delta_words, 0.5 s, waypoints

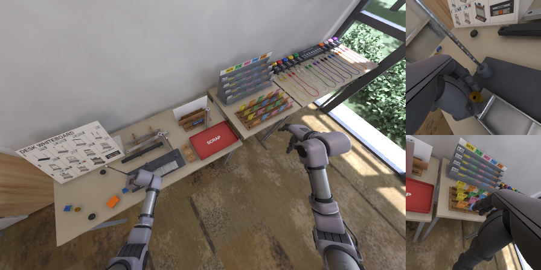R 400 599 277, 0 100 0, 0 0 100, 96, tips 15 -12 123, 26 105 124, 5 106 125, -16 106 122, -40 102 103. L -407 903 127, 0 100 -1, 100 0 3, 20, tips 15 -28 125, 22 -63 126, 5 -64 125, -12 -43 56, -28 -40 51. Base. Head 0 63. Camera 950, 0 89 45, 100 0 0

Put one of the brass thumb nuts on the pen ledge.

R right 0t500500500 L right 1 near 1 tipaway 1 cw 61 close 15t500495498i500503499m500502499r501503508l501502507
